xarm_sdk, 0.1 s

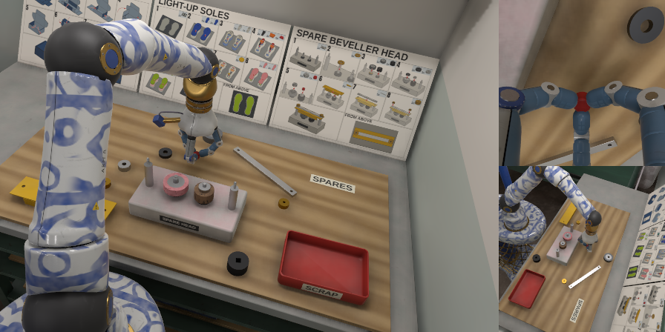R 557 -4 58, -2 0 -100, 100 0 -2, 12, tips 0 -14 132, 12 7 133, -13 7 132. Base. Camera -146 -237 721, 73 10 -67, 25 -96 13
arm.set_servo_cartesian([557.4, -3.7, 57.5, -179.0, -0.2, 90.1])
arm.set_gripper_position(72)
arm.move_thumb(0.0, -13.7, 131.5)
arm.move_index(12.2, 6.9, 132.6)
arm.move_middle(-12.5, 6.8, 131.9)
base.move(0.0, 0.0, 0.0)

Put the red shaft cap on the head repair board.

arm.set_servo_cartesian([575.8, 4.6, 31.9, -179.7, -0.3, 90.1])
arm.set_gripper_position(55)
arm.move_thumb(0.0, 5.2, 114.8)
arm.move_index(-14.9, -8.6, 103.2)
arm.move_middle(14.4, -7.4, 104.0)
